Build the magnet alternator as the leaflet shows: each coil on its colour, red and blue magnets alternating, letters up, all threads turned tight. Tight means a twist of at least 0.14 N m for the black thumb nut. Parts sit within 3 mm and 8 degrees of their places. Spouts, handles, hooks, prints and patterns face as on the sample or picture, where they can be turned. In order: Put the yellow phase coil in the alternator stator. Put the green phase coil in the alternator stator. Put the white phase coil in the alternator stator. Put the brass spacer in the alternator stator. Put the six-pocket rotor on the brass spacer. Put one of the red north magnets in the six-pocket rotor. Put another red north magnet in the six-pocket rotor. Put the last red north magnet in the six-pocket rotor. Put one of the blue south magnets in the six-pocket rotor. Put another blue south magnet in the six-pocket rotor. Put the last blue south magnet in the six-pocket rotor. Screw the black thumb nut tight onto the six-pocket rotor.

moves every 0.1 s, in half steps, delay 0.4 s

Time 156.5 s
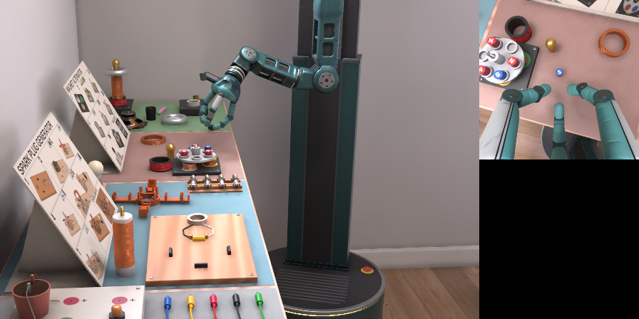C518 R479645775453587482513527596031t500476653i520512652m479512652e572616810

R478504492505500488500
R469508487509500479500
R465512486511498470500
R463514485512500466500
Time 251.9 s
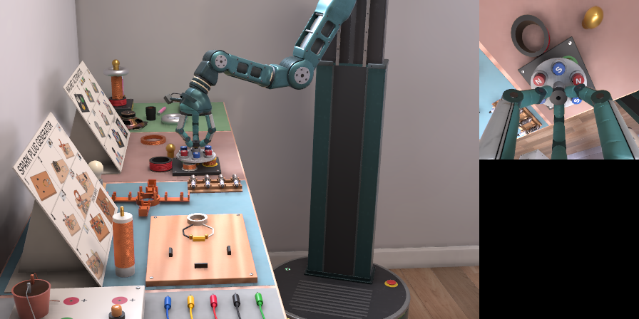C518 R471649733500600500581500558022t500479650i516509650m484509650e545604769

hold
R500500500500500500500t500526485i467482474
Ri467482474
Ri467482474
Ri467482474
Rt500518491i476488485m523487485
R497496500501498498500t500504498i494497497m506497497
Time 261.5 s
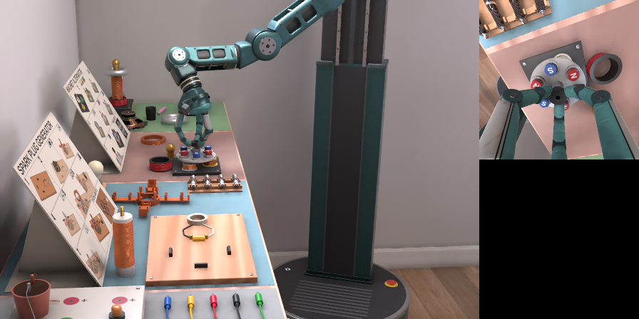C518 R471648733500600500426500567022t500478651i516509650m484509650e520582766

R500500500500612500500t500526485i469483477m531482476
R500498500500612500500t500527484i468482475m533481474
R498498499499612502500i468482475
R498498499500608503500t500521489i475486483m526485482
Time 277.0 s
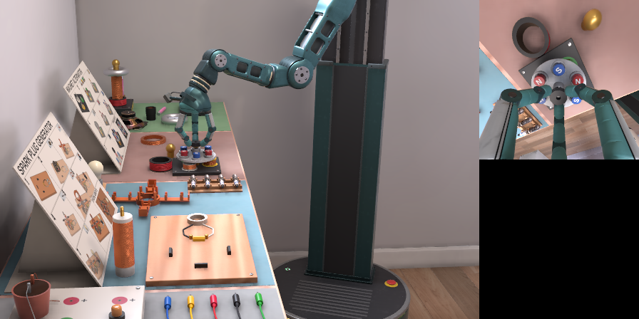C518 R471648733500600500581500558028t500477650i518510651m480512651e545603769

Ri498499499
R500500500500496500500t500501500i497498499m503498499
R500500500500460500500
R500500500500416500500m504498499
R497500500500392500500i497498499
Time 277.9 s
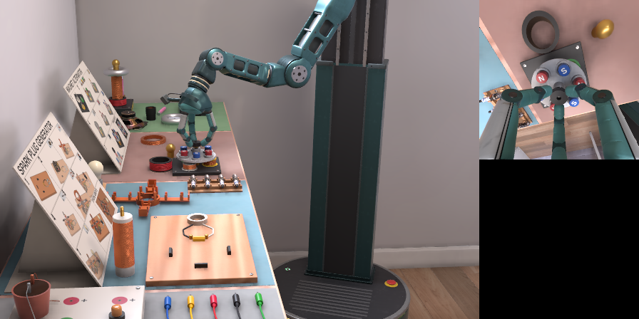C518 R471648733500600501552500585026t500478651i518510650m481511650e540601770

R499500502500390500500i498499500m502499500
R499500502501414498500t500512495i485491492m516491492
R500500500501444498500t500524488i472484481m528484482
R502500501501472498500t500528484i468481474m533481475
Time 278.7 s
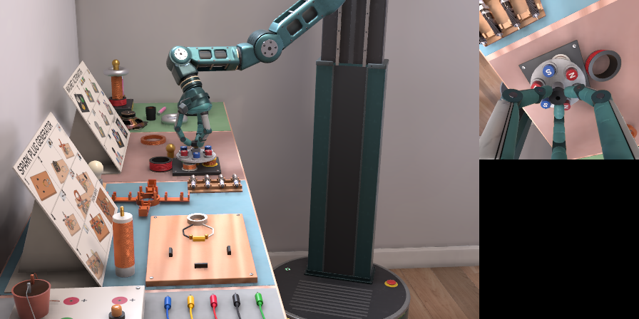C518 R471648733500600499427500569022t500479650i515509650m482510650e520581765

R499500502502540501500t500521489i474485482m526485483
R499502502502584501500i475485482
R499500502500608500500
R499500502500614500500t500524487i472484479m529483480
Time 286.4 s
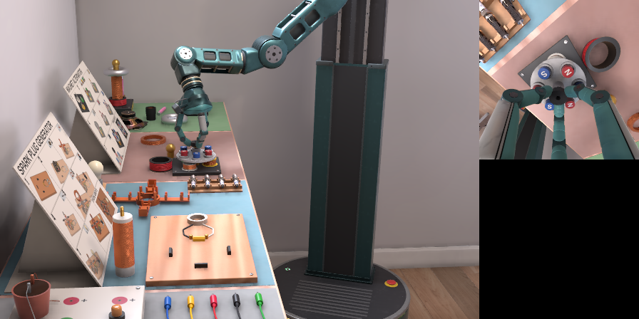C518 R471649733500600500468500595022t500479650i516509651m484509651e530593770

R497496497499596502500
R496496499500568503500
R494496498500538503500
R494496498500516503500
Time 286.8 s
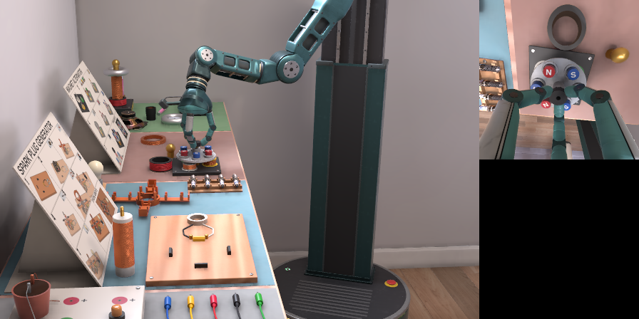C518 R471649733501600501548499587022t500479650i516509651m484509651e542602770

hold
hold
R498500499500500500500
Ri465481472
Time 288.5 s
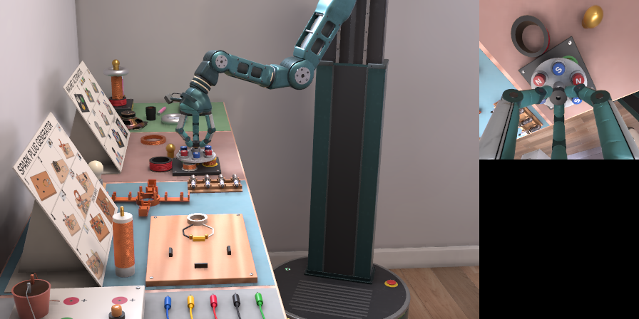C518 R471649733500600499582501557022t500479650i516509651m484509651e546604769

R494496498t500499500i501500500m499500500
Rt500498500m499500500
Rt500498500i501500499m500500499
R498498499500498500500t500497500i501500499m500500499
Rt500499500
R500500500t500501500
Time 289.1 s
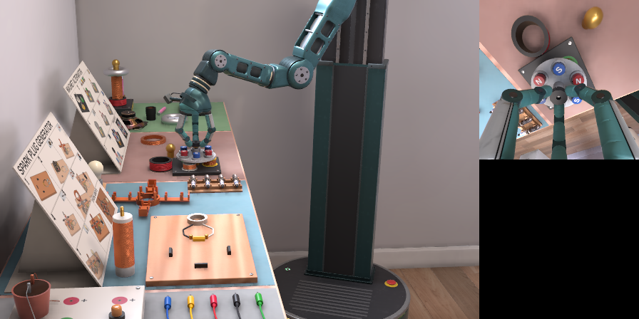C518 R471648733500600500581500558026t500478650i518511652m481511652e545603769

Rt500502500
Rm501499499
hold
Rm502499499
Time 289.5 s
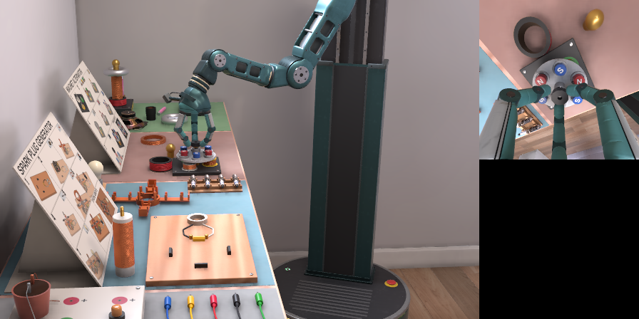C518 R471648733500600500581500559030t500476650i520511651m480512652e544603769

Rm502499499
R500500500500480500500t500501500i499499500m503498499
R502500501500438500500
R499500502500402500500m503498499
R496500502500388500500
R497500500500386500500
R497500500498386499500
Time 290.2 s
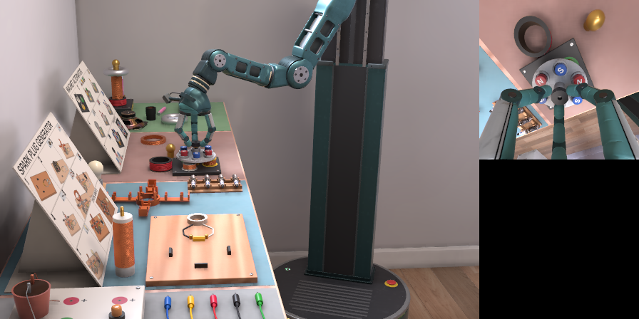C518 R471648733500600500574500567028t500478650i520511651m480511651e543603770

R497500500498386499500
R497498500498386499500m503498499
R499498502500400500500t500496502i499499501m498501501
R499498502500428500500
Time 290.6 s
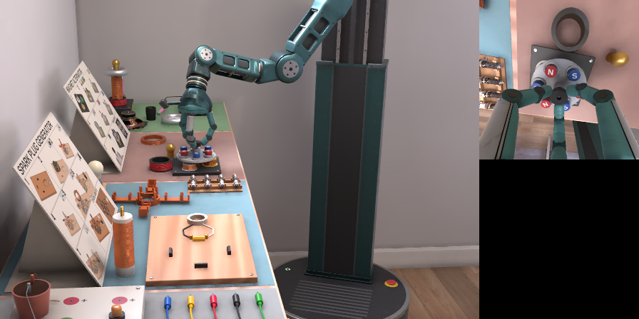C518 R471648733499600501504499600027t500478650i519511651m481511651e533596770

R500500500501458498500i498499501
R501500498501482498500i499500501
Rt500511496i488493494m513492494
R502498501t500524489i474485482m528484483
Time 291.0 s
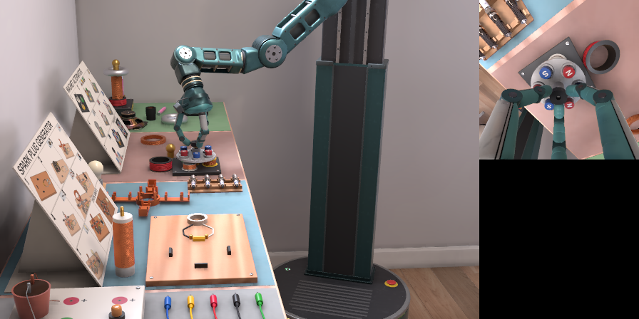C518 R471648733499600500435500576029t500476652i518511651m480511652e522584766

Rt500531482i464479470m537479472
hold
R502498501500520500500i467481472m534480473
R502498501500564500500i468481473
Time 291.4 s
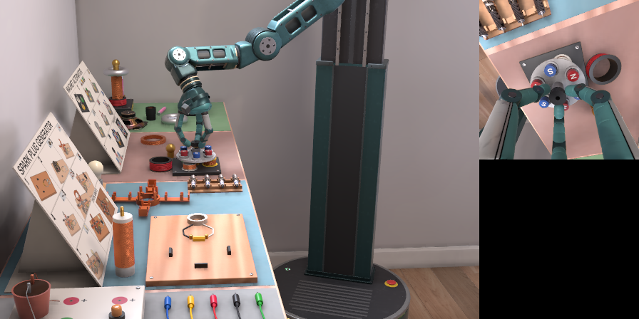C518 R471648733500600500426500567025t500477651i516509652m482511651e520581765

R502498501500598500500
R503498500500610500500
R501498498499614502500
R501498498499614502500
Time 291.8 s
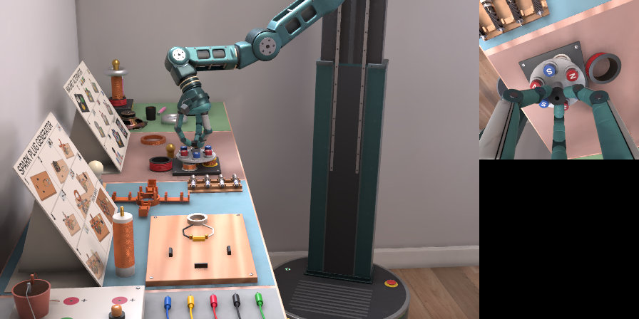C518 R470648733500600500434500575022t500478651i514508651m483510651e523586767

R500498497500612503500
R501498496502612501500
R498498496500600503500
R497498495500572503500
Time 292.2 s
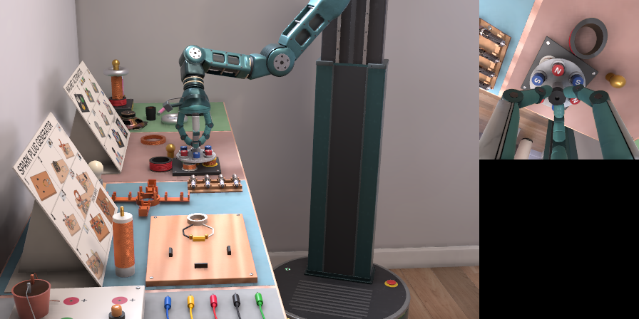C518 R471648734501600500508500600022t500478651i514508650m483510651e536598771

R497496495500542503500
R495496493500518503500
hold
R494496495
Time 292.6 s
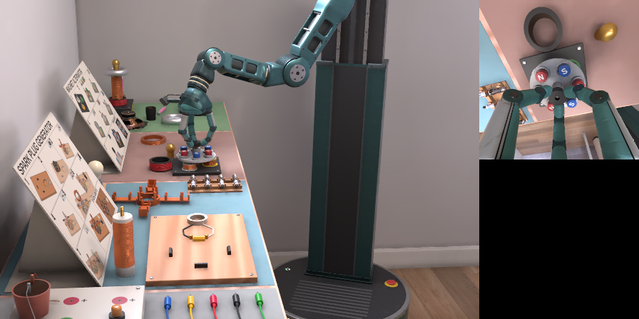C518 R471648734501600500573500568022t500479651i514508651m483510651e544603770

hold
R498500499500500500500
hold
hold
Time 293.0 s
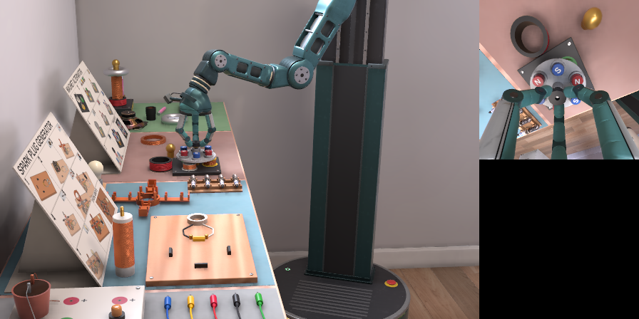C518 R471648734500600500581500558022t500479651i515508651m483510651e545604769

R500500497
R500500500500500500500
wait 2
Ri468482475
Rt500523488i475485482m527484481
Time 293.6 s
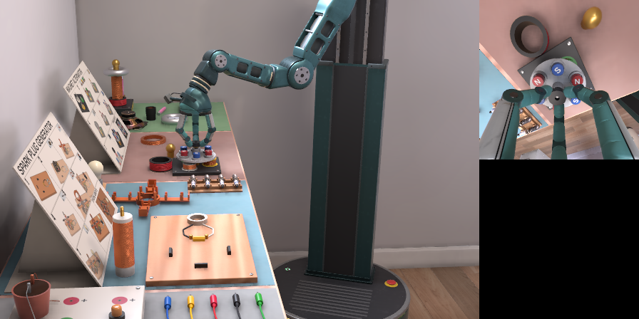C518 R471648734500600499582501558022t500478651i514508650m483510651e545604770

R497498497t500508496i491495495m510494495
R495496493503498500500t500499500i501500500m500500501
Rt500499500m499500500
Rt500498500i500500499m499500500
Rt500498500i500500499m499501499
Rt500497500i500500499
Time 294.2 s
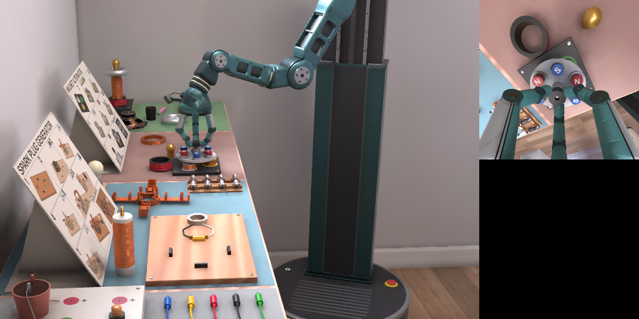C518 R471648734500600499581500558024t500478651i515509651m482510651e545604769

Rt500499500
Rt500501500m500500499
hold
hold
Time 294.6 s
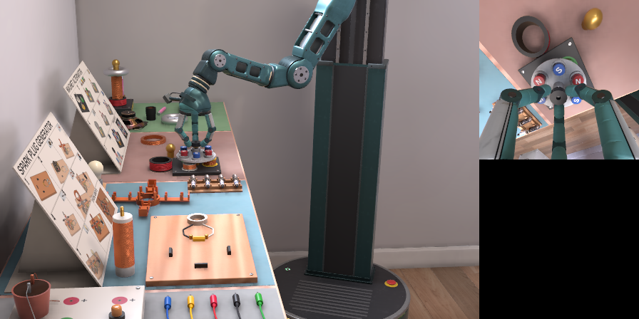C518 R471648733500600500581500558030t500475651i518511651m479512652e544603769

R500500500500454500500t500501500i497498499m501499500
R500500500500408500500
R499500502500388500500
R497500500500388500500i497498499
R497498500497388500500
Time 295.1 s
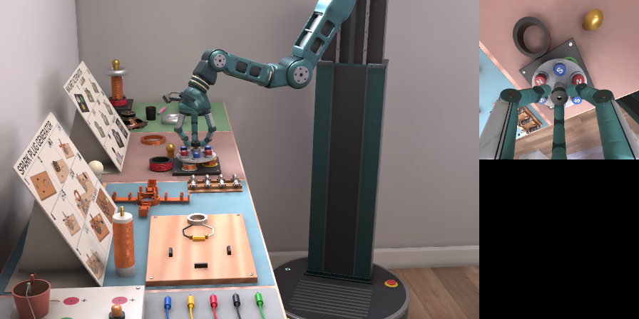C518 R471648733500600501574499567030t500476651i519511651m479512651e544603769

R498498499498386499500
R498500499500386500500i498499499
R498500499500392500500t500497501i502501501m500500501
R501498498498418499500i503502501m501499501
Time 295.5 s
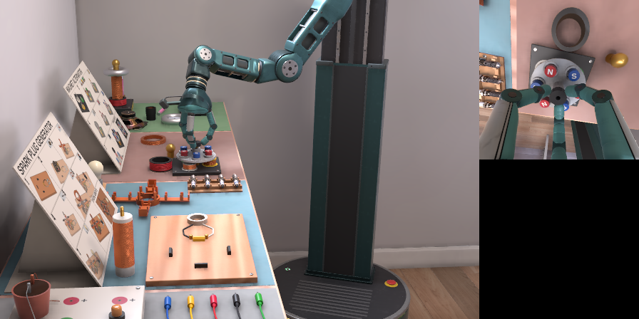C518 R471648733500600501502499600028t500476651i517510651m480512651e534597770

R501498498498446499500i503502502
R501500498500474500500m503498501
R500500500
Ri499500500m501500500
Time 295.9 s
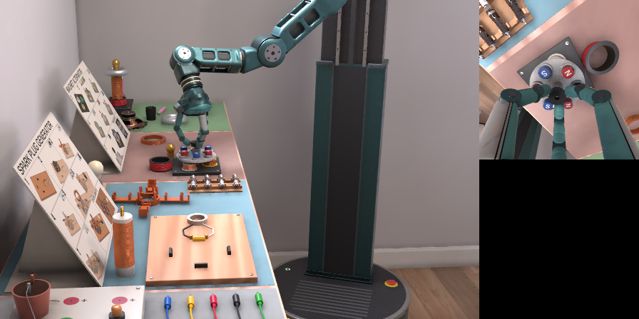C518 R471648733500600500434500575030t500474652i518510651m480512652e522584766

Rt500512495i484491492m514492492
R500500500500500500500t500524489i471483481m528484481
Rt500530483i464480471m536479470
R498500499500524500500t500522488i471484479m530483478
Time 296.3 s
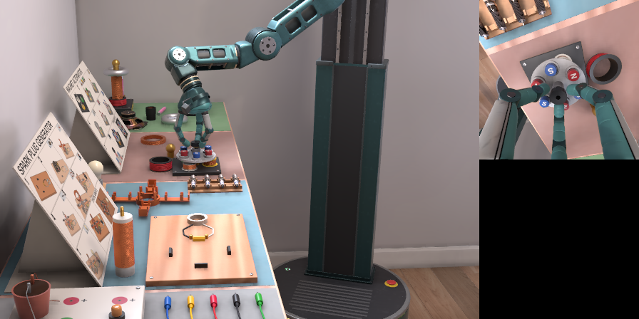C518 R471648733500600500426500567031t500473652i520512653m481511653e520581765

R498500499500568500500t500518491i476486484m525486483
R500498500502600501500t500519490i475486482m527485481
R498498499499614502500t500522488i471484479m530483478
R498500499499614502500t500525486i468482475m533481474
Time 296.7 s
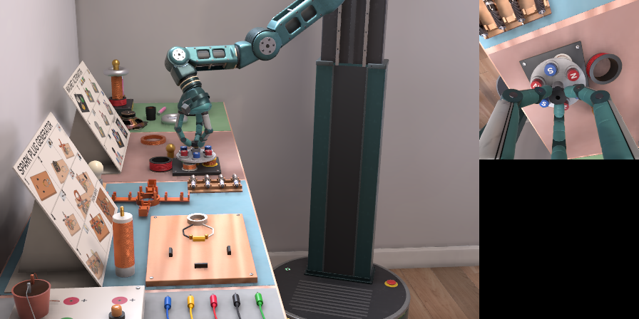C518 R471648733500600500430500571022t500479650i515509650m483510651e521582766

R498498499499614502500t500526485i467481473m535480472
R497498497502614501500
R497498497502614501500
R497498497500596503500
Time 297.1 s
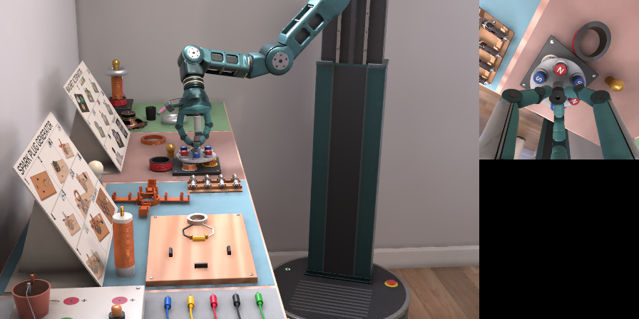C518 R471648733501600500499500600022t500479650i515509651m483510651e533596770

R495498496499568504500
R495498496500538503500
R494498498500516503500
hold
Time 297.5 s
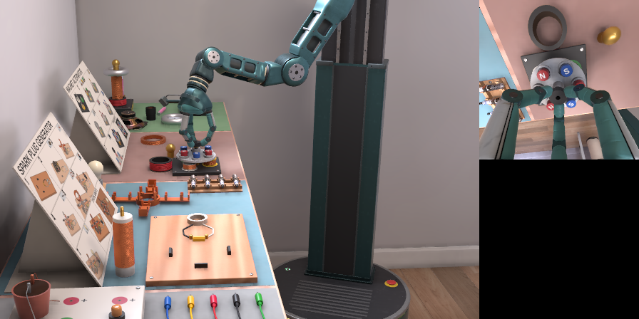C518 R471648733501600500570499572022t500479650i515509651m483510651e543603770

hold
R498502499500500500500
hold
hold
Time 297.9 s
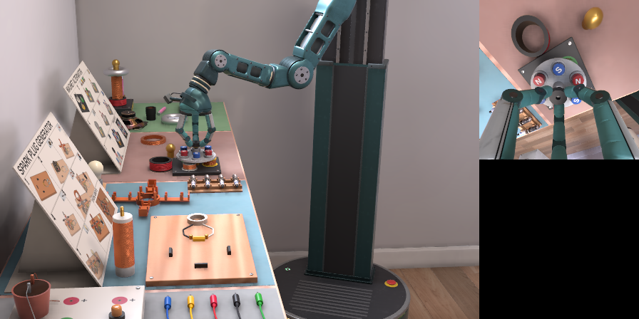C518 R471648733500600500581500558022t500479650i515509651m483510651e545604769

hold
R498500499500500500500i466482473m535481472
Ri466482473m535481472
Ri466482473m535481472
Ri466482473m535481472
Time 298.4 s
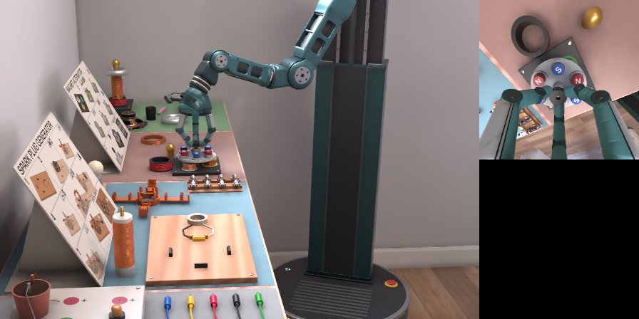C518 R471648733500600499582501558022t500479650i515509650m483510651e545604769

Rt500524487i467483475m534482474
Rt500512494i483491490m518490490
R495498496503498500500t500499500i499500500m501500500
Ri501500500m499500500
R494498498t500498500i501500500m499501500
Rt500498500i500500499m499500499
Ri500500499
Rt500501500
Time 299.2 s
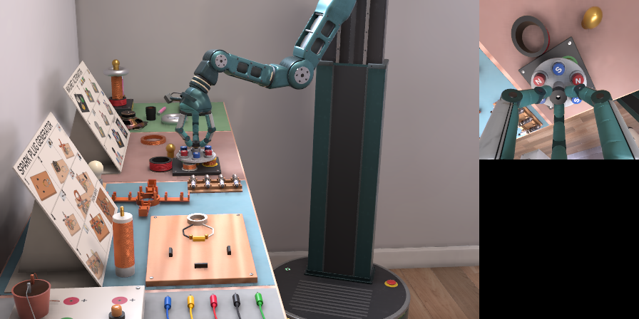C518 R471648733500600500582500558026t500478650i518510651m482511652e545604769

hold
hold
R500500500501454498500t500502500i498499499m503498499
R500500500501408498500
R499500502500388500500t500501500i497499499
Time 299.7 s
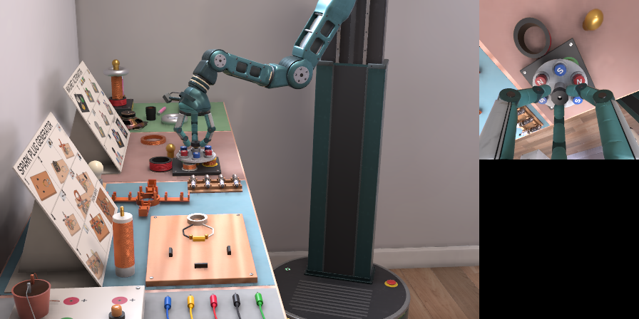C518 R471648733500600500581500558029t500477650i519511651m479512652e545603769

R499500502499386502500
R497500500498384499500
R497500500498386499500
R497500500500386500500i498499499m503498499
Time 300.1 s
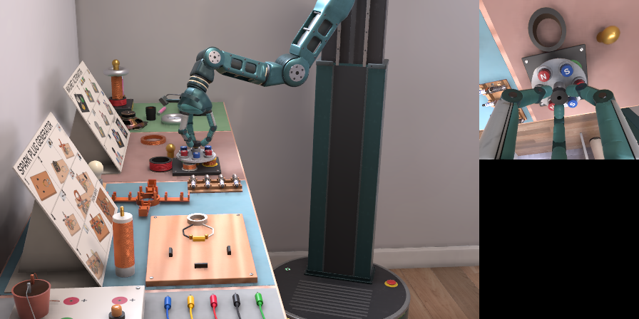C518 R471648733500600501542499591027t500478650i519511651m480511651e540601770

R499500502500390500500i496498499m505497498
R500500500500416497500t500513495i482490491m520489490
R500500500500446497500t500524487i471483479m532482478
R500498500500472500500t500528484i468481475m535480473
